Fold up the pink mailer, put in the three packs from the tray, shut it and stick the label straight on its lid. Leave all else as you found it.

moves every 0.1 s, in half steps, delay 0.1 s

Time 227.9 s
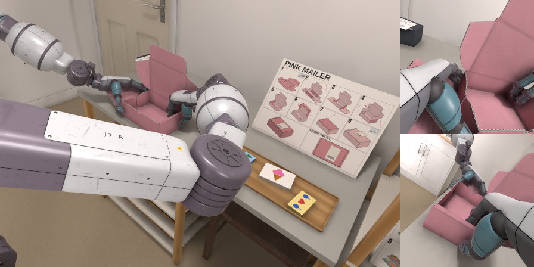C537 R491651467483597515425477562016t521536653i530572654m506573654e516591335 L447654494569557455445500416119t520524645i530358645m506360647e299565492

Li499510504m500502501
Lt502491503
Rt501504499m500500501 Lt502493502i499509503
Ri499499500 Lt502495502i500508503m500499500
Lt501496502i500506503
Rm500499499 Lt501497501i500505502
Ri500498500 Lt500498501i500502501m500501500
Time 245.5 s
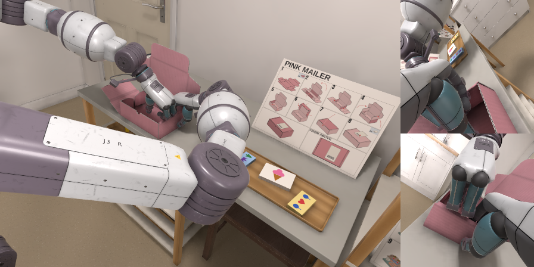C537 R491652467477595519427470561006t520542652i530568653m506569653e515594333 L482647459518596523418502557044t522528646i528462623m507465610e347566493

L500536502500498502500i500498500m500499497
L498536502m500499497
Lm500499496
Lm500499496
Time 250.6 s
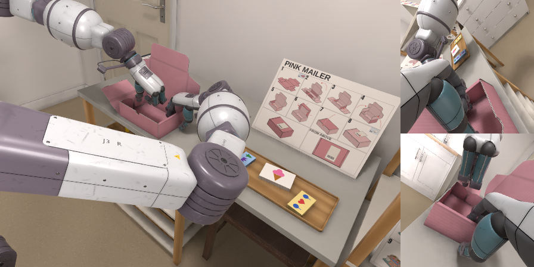C537 R491652467477595519427470561035t521530653i530585654m506586654e515594333 L471636463518596523417502556046t522528646i527470609m507454586e334560495

R495500506492498485500
R491502507490496483500
R489502507490496481500
R489500505490496481500
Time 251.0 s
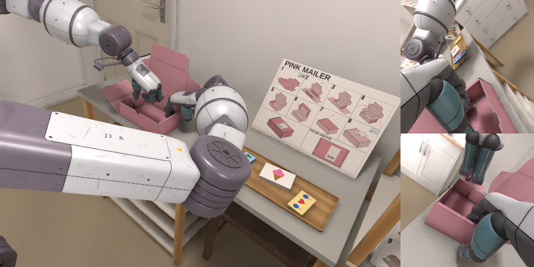C537 R491652467485598514423480561037t521529653i530586654m506587654e516591336 L470635464518596523417502556046t522528646i527470609m507454586e333559495

R494498503493498487500e504476517
hold
hold
hold
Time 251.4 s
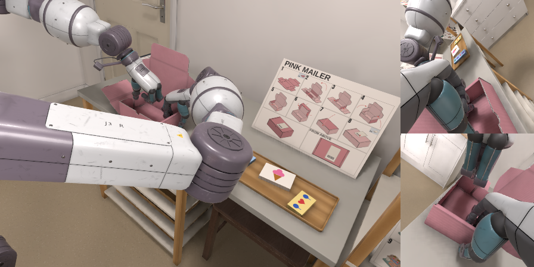C537 R490652468494599510421490560037t521529653i530586654m506587654e517586339 L469635464518596523417502556046t522528646i527470609m507454586e333558495

R500502500
hold
R498500500
R496498498
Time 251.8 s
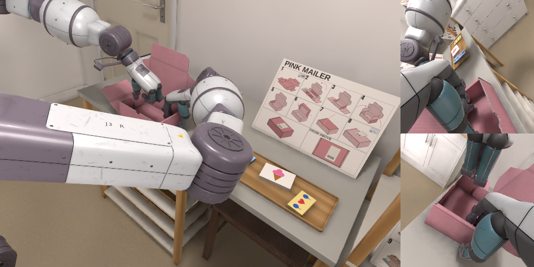C537 R490652468494599510421489560037t521529653i530586654m506587654e517587339 L469635464518596523417502556046t522528646i527470609m507454586e333559495

hold
hold
hold
R496500504498500498500t500498500i500502500m500502500 L478496516496500500500
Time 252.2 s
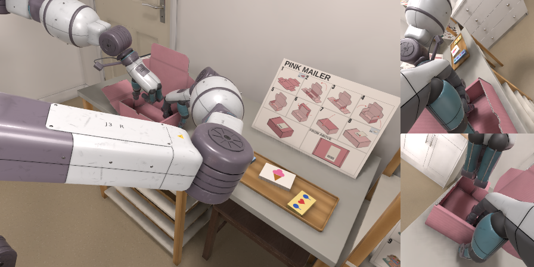C537 R489652468494599510421489560037t521529653i530586654m506587654e517586339 L469635464518596523417502556046t522528646i527470609m507454586e333559495

R491500507497500494500t500494500i500506500m500506500 L456488531494502497500
R487500509495500489500t500491500i500509500m500509500 L434482547490504497500
R487500507495502489500t500490500i500510500m500510500 L424482552490504499500e416498497
R487498507497502492500t500489500i500510500m500510500 L421480556488504499500e408496494
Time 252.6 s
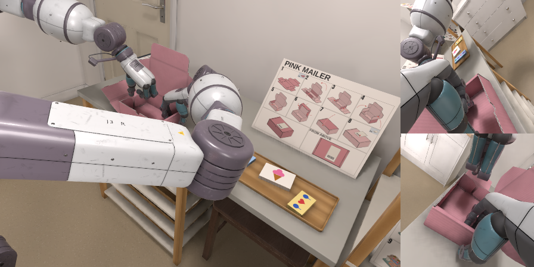C537 R488652469498600508421494561048t521524653i530592654m506592654e517585341 L462633469519596519418505557046t522528646i527470609m507454586e323559496

R489498507497500492500 L421480556488504499500e413502490
R489502507495500491500 L421482556488504499500e415508487
R489502509495500491500 L424482554490504499500e423506485
R493506505 L432482549490504499500e435506485
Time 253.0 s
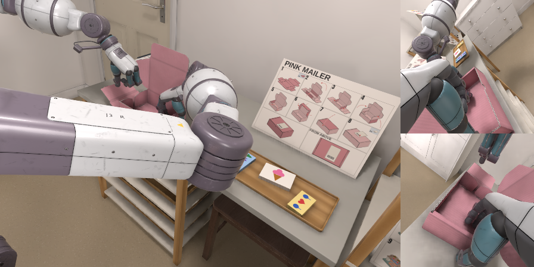C537 R486653470504600505421500561068t521514653i530602654m505602654e517583344 L446629480521597511420511559046t522528646i527470609m507454586e305559494

R498518500 L443486540492504499500e449506486
R502522498 L469492523e473500493
R500524500 L491500507498500502500
R502518500500500498500
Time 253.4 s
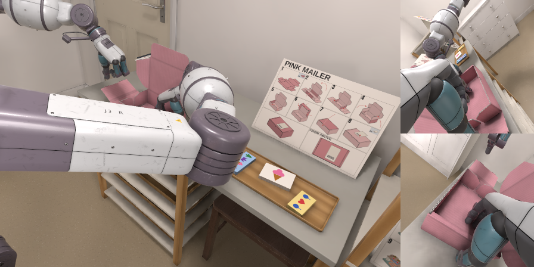C537 R485654471506600504421503561068t521513653i530601654m505602654e516583345 L434626488523597506421515560046t522528646i527470609m507454586e294560491

R502518498i500502501 L502500502
hold
hold
Ri500503501
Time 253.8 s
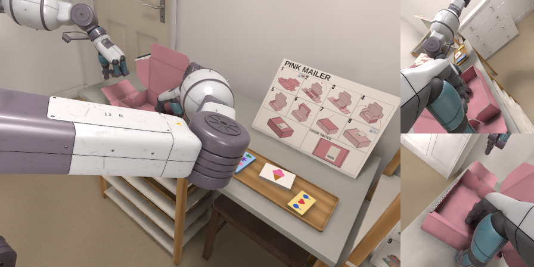C537 R485655471506600505421501561068t521513653i530601654m505602654e516584345 L434626487522597505421514560046t522528646i527470609m507454586e294560491

hold
L504502502
Ri500504500 L504502504
R502518500
Ri500504500
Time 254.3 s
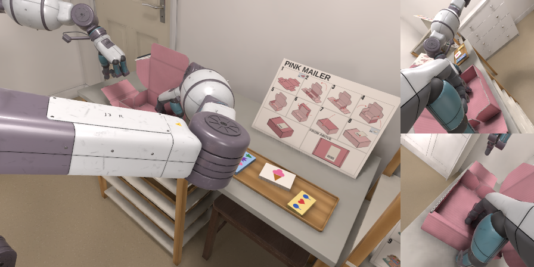C537 R485655470505600505421501561068t521513653i530601654m505602654e516584345 L434626488522597505421514560046t522528646i527470609m507454586e294560491

hold
Ri500505501
Li501498505m500500501
Lt500497501i502485526m500500514
Lt499492503i503446546m499481547
Ri500506500 Lt499488505i502417539m499442564
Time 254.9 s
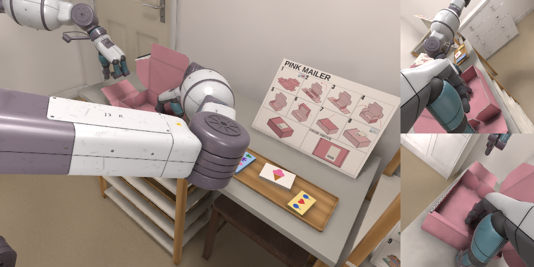C537 R485654470505600505421501561068t521513653i530601655m505602654e516584345 L434626488522597505421514560048t522527647i528461627m507454595e294560491

Lt499489504i500427517m498427550
Lt500493503i500455498m499442520
Li500480495
Lm500485499
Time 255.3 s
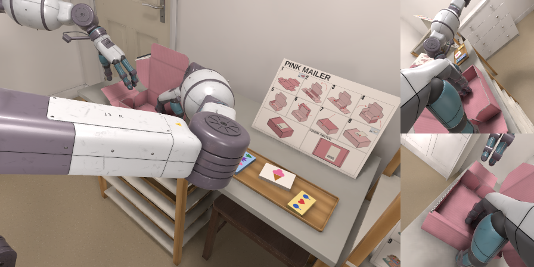C537 R485655470505600505421501561068t521513653i530601654m505602654e516584345 L434626488522597505421514560115t521515651i530378656m506381655e294560491

Ri500506500
L497502506498500500500t500497501i500504501m500505500
L492502515496502498500t500493502i500509501m500511500
Ri500507501 L489502523494502497500t500490502i500511501m500511500
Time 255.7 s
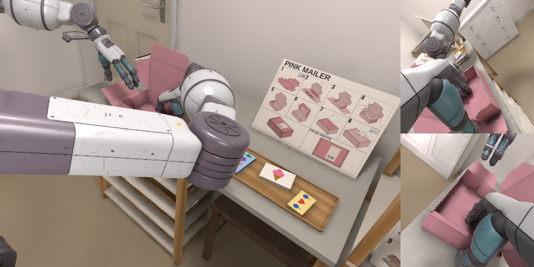C537 R485655470505600505421501561068t521513653i530602654m505602654e516584345 L434626488522597505421515560117t522513652i530374655m506376655e294560491

L489500525494502497500t500489501i500510500m500508500
L489500525494502497500t500490500i500509500m500509500
L489498527494502497500t500491499i500510499m500510499
L489500529494502497500t500491500i500510500m500511500
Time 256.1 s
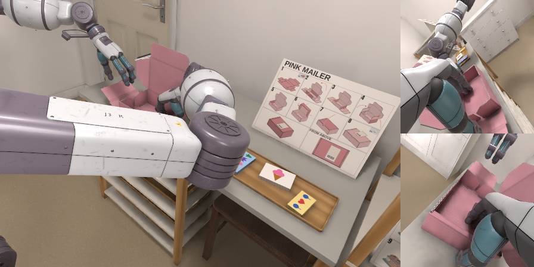C537 R485654470505600505421501561068t521513653i530602655m505602654e516584345 L431625492524597500423519561090t522499654i530387655m506389655e292562490

L486502533492502497500t500491500i500510500m500511500
L486502535492502497500t500490500i500510500m500511500
L486502537492502497500t500491500i500511500m500511500e496506498
L486504535492502497500t500491500i500511500m500511500e500500500
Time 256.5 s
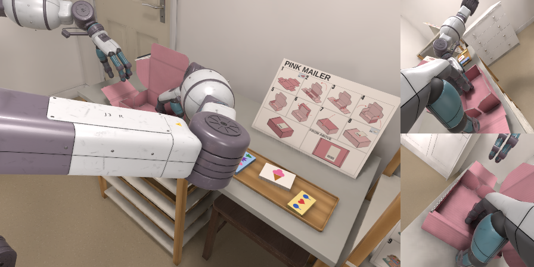C537 R485654470505600505421501561068t521513653i530602655m505602654e516584345 L429625498526596495424524561065t522487654i530401655m506403654e291564490

Ri500508500 L484504534490502497500t500491500i500511500m500511500e498506498
L484506532491502495500t500490500i500511500m500511500e498514498
L484508532491502493500t500490500i500511500m500511500e500516498
L484514532491502493500t500489500i500511500m500511500
